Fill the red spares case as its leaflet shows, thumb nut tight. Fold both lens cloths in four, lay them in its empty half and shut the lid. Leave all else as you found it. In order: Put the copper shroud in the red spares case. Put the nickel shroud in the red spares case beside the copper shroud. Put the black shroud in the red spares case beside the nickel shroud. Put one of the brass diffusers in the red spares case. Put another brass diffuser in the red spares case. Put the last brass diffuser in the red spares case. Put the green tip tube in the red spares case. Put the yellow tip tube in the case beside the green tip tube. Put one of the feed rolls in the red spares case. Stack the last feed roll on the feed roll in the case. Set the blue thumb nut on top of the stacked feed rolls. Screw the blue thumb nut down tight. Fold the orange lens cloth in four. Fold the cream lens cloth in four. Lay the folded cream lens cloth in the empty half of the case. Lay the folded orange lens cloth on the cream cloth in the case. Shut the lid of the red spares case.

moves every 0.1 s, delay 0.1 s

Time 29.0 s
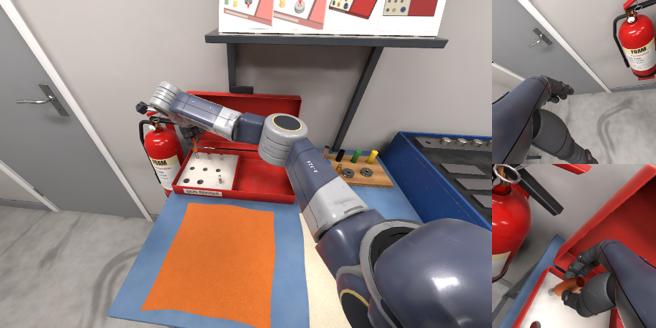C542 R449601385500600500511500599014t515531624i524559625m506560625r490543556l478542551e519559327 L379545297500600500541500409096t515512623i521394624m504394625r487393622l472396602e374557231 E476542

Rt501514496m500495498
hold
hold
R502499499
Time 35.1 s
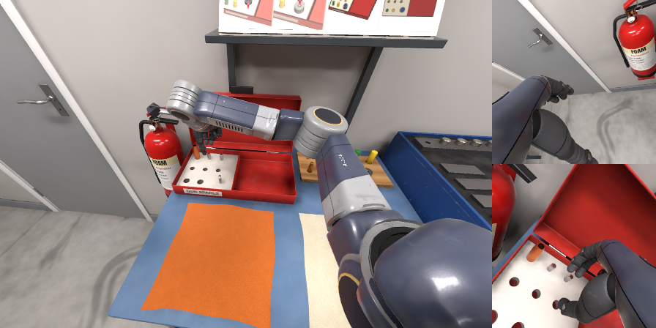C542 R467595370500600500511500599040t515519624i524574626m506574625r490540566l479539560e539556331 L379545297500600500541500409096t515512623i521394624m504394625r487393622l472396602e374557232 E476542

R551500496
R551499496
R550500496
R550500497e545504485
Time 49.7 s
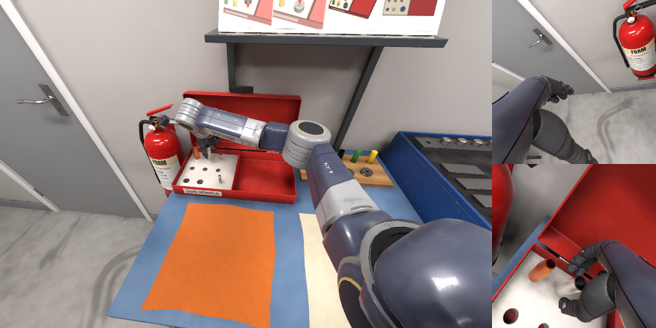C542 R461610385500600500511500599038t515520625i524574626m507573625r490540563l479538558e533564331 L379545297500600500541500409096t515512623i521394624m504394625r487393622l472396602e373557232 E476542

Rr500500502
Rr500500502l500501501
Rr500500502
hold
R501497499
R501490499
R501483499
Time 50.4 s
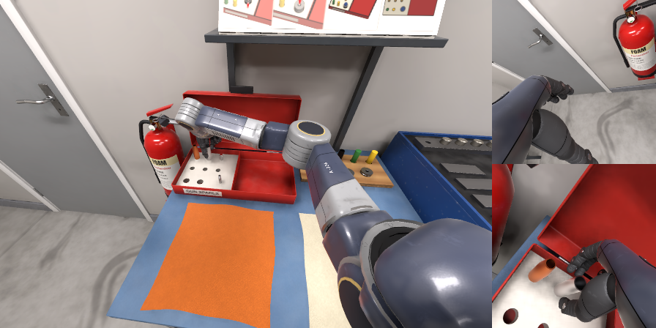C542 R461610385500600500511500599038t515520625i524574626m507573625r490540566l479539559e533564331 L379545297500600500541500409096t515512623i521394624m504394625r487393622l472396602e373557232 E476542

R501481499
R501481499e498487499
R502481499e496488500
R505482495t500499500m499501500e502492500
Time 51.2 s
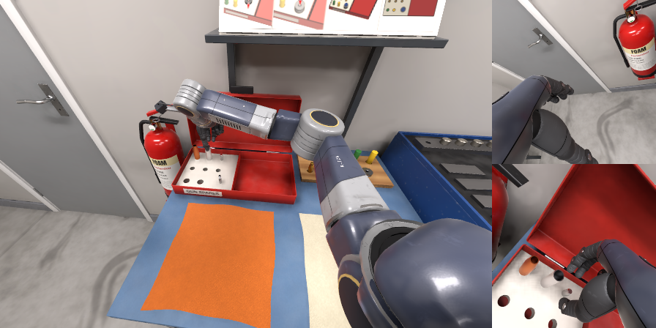C542 R466597378500600500511500599039t515520625i524574626m506574625r490540566l479539559e540557331 L379545297500600500541500409096t515512623i521394624m504394625r487393622l472396602e374557232 E476542

R537495482
R546499492
R550500496e544504492
R550500497e545500488
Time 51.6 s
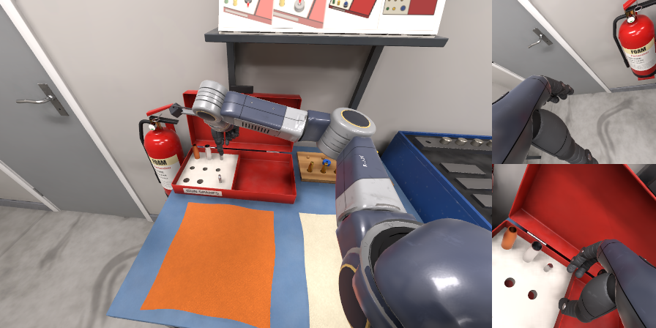C542 R484595370500600501511499599039t515520625i524574626m506574625r490540566l479539559e561558329 L379545297500600500541500409096t515512623i521394624m504394625r487393622l472396602e373556232 E476542

R549499496
R548500495
R548499496
R548499496e538504477
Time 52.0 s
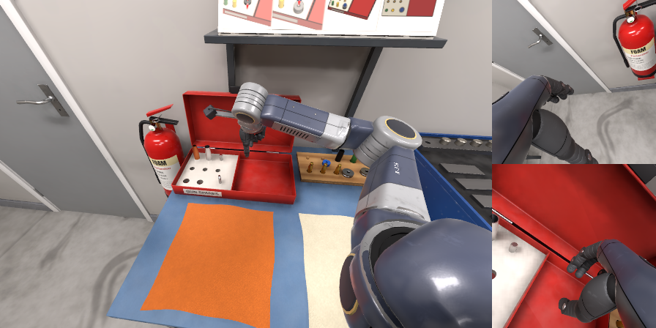C542 R505595368500600501511499599039t515520625i524574626m506574625r490540566l479539559e580561321 L379545297500600500541500409096t515512623i521394624m504394625r487393622l472396602e373557232 E476542

R548500496e537503474
R548500496
R548499496
R549499496
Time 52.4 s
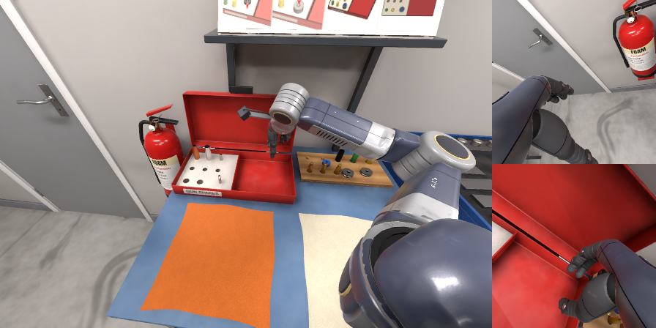C542 R526595367500600501511499599039t515520625i524574626m506574625r490540566l479539559e596563308 L379545297500600500541500409096t515512623i521394624m504394625r487393622l472396602e373557232 E476542

R548500496e528507466
R548500497e523506467
R547500501e519506469
R547501504
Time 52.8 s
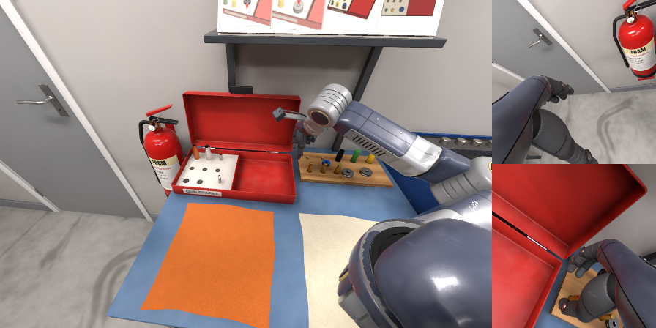C542 R547596366500600500511500599039t515520625i524574626m506574625r490540566l479539559e607567293 L378545297500600500541500409096t515512623i521394624m504394625r487393622l472396602e373557232 E476542

R547502505
R547501506
R546500506e508505480
R546500505e506503483
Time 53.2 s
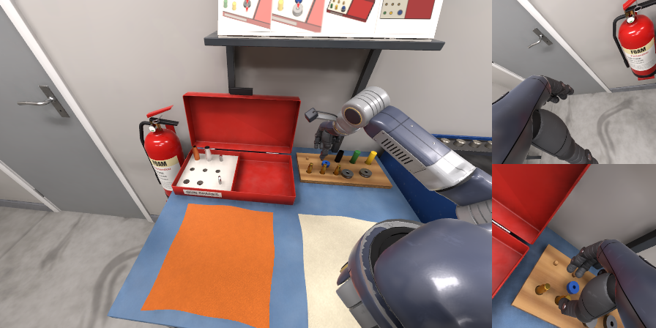C542 R565597369500600500511500599039t515520625i524574626m506574625r490540566l479539559e611571285 L378546297500600500541500409096t515512623i521394624m504394625r487393622l472396602e373558232 E476542

R547500505e505505484
R541502507e503503490
R526506513
R514508518
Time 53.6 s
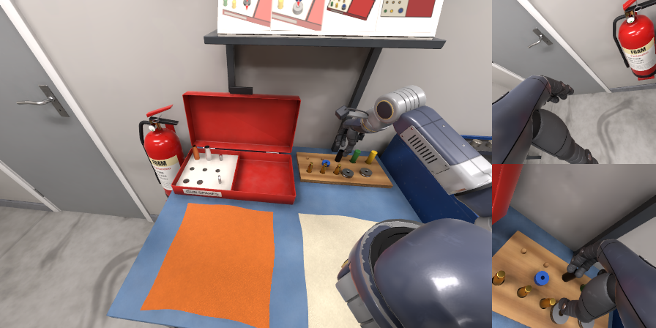C542 R586597372500600500511500599039t515520625i524574626m506574625r490540566l479539559e613572279 L378545297500600500541500409096t515512623i521394624m504394625r487393622l472396602e373557232 E476542

R509509520
R509509519
R510508519
R508509516
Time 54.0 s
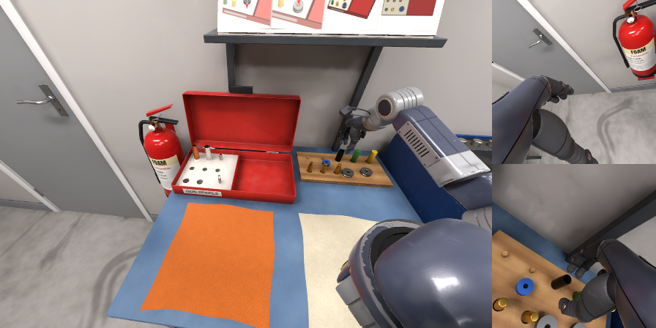C542 R590600380500600500511500599039t515520625i524574626m506574625r490540566l479539559e611573283 L378545297500600500541500409096t515512623i521394624m504394625r487393622l472396602e373557232 E476542

R504510508
R501511501
R500511498
R499511498e500504498
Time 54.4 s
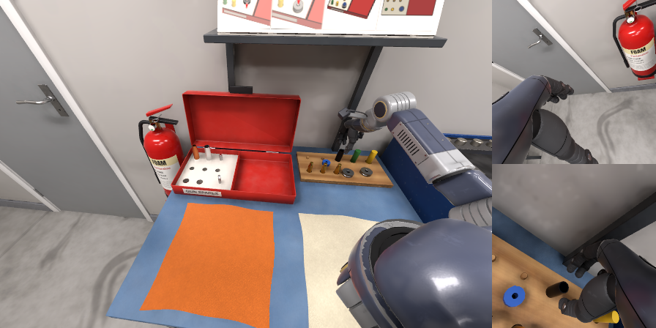C542 R592605385500600500511500599039t515520625i524574626m506574625r490540566l479539559e610575286 L378545297500600500541500409096t515512623i521394624m504394625r487393622l472396602e373557232 E476542

R499512499
R500512499
R500512499
R500509499
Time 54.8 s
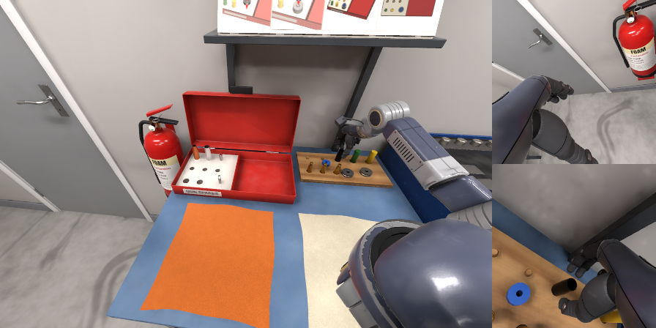C542 R592611385500600500511500599039t515520625i524574626m506574625r490540566l479539559e609578285 L378545297500600500541500409096t515512623i521394624m504394625r487393622l472396602e373557232 E476542

R500505499
hold
hold
hold
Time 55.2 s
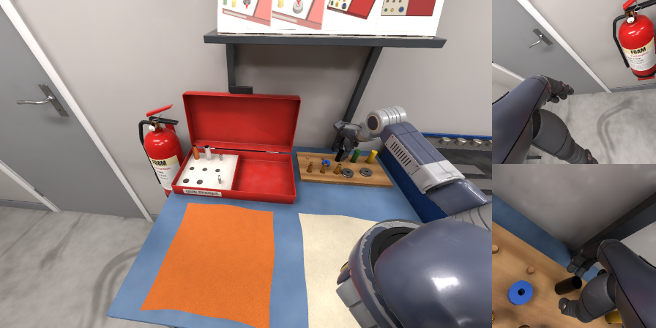C542 R592614385500600500511500599039t515520625i524574626m506574625r490540566l479539559e609580284 L378545297500600500541500409096t515512623i521394624m504394625r487393622l472396602e373557232 E476542

hold
hold
R499498498
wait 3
Rt500506500i500493500m500495500
hold
Rt500506500i500493500m500495500
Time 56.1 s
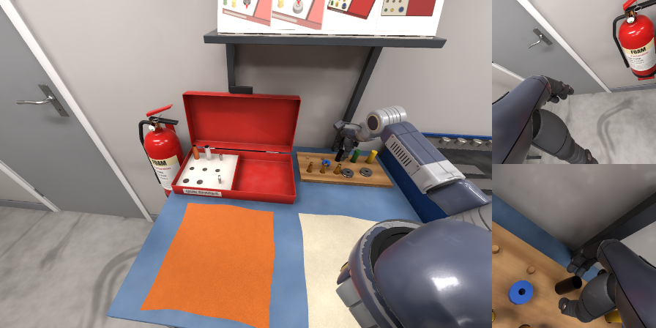C542 R591613385500600500511500599037t515521625i524572626m506573625r490540566l479539559e609580284 L378545297500600500541500409096t515512623i521394624m504394625r487393622l472396602e373557232 E476542

Rt500506500i500492500m500495500
Rt500506500i500493500m500495500
Rt500506499i500492499m500495500
Rt500506499i500494499m500495500
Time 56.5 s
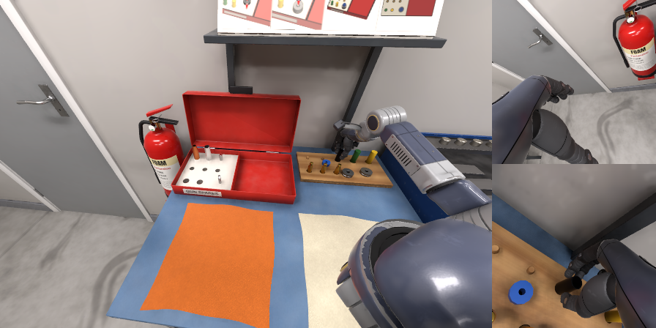C542 R591613385500600500511500599020t515529625i524562626m506566625r490540566l479539559e609580284 L378545297500600500541500409096t515512623i521394624m504394625r487393622l472396602e373557232 E476542

Rt500501499i500498499m500495500
Rm500495500
Rm500497500
Rt501507499i499495499m500499499
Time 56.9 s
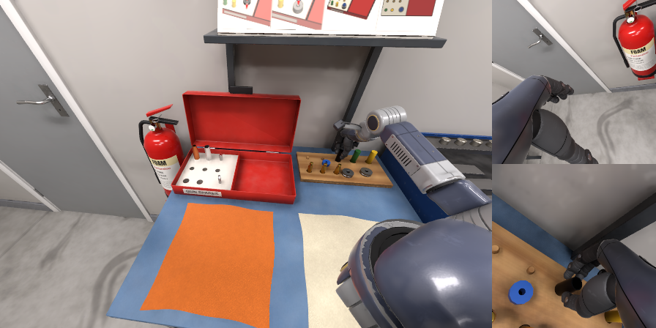C542 R591613385500600500511500599017t514529624i525561626m506560626r490540566l479539559e609580284 L378545297500600500541500409096t515512623i521394624m504394625r487393622l472396602e373557232 E476542

Rt501513497i498493498m500497498r500500497l500500498
Rl501500497
Rm500496498r500500497
Ri499493498r500500497l501501497
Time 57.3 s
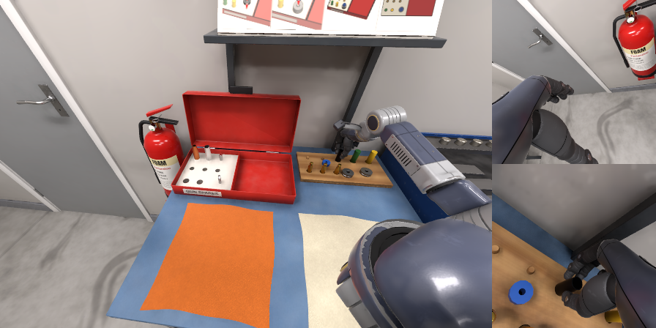C542 R591613385500600500511500599015t514530624i524560626m506560625r490540564l479539557e609580284 L378545297500600500541500409096t515512623i521394624m504394625r487393622l472396602e373557232 E476542

Rr500500497
Rt502512497r500500497l500500498
Rr500500497l500500498
Rm500495498l500500498
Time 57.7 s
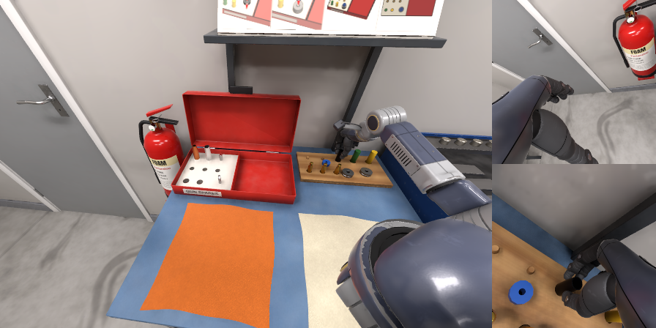C542 R591614385500600500511500599014t514530624i524560626m506560625r491540560l479540554e609580284 L378545297500600500541500409096t515512623i521394624m504394625r487393622l472396602e373557232 E476542

R500497499t502513497i498492498r500501498l500501498
R500494499r499501498
R500490499t502513496l500501499
R500489499r499501499l500501499
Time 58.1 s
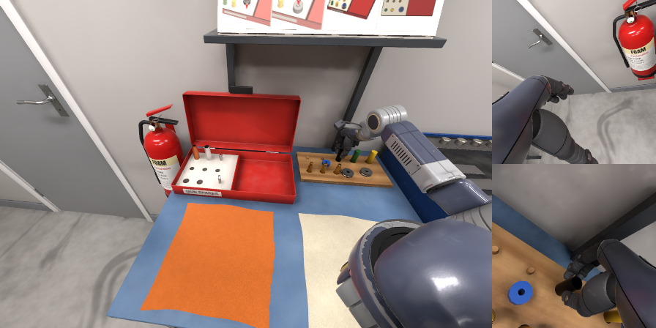C542 R591613385500600500511500599014t514531625i524560626m506560625r490541558l479541552e609579284 L378545297500600500541500409096t515512623i521394624m504394625r487393622l472396602e373557232 E476542

R499489499t502514496i498491497
R499489499m500494497r500502499
R500487498
R500482497t502515496e502488500
